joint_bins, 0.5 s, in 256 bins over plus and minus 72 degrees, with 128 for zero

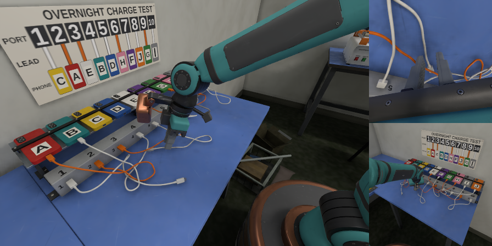R joints 21 -4 124 16 44 -44, 603 -164 34, 33 8 -94, -23 97 0, 21. Camera 526 227 403, 4 -80 -59, -100 -4 -2

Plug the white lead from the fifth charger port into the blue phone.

125 135 122 127 126 132 48
